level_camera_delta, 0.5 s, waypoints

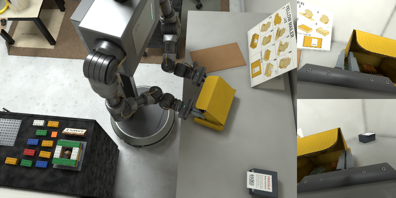R 204 1194 428, 91 -2 -42, -42 1 -91, 2. L 294 1193 629, 91 -2 -40, -41 -1 -91, 13. Base. Camera 2101, -7 91 41, 100 7 0

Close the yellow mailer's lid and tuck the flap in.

R500500500500501499498 L470470560523528499524 B500500500
